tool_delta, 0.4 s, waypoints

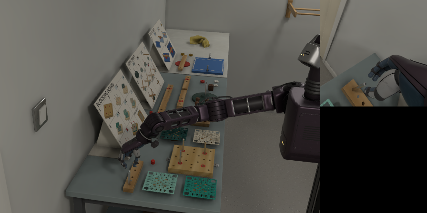R -94 876 1252, 0 100 0, -100 0 -9, 20, tips 12 23 104, 20 56 105, 6 56 105, -9 34 55, -18 33 50. Base. Camera 991, 1 44 90, 100 -3 0

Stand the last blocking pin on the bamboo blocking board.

R502502537500500500501t500500500i500500500m500500500r500500499l500500500 B500500500
